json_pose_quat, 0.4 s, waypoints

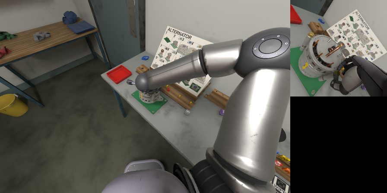R 468 -88 155, 0 0 -100, 74 -67 0, 5, tips 14 27 90, 16 53 92, 6 36 60, -8 34 53. Base. Head -6 54. Camera 123 -9 613, 58 -6 -81, -10 -100 0
{"arm": {"position": [0.468, -0.088, 0.155], "rotation": [0.000, -0.915, -0.404, -0.001], "gripper": 0.005, "thumb": [0.014, 0.027, 0.090], "index": [0.016, 0.053, 0.092], "middle": [0.006, 0.036, 0.060], "ring": [-0.008, 0.034, 0.053]}, "base": [0.000, 0.000, 0.000], "head": [-0.098, 0.949]}

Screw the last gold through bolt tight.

{"arm": {"rotation": [-0.001, -0.898, -0.440, -0.005], "gripper": 0.000, "thumb": [0.015, 0.033, 0.088], "index": [0.016, 0.046, 0.089], "ring": [-0.008, 0.034, 0.054]}}
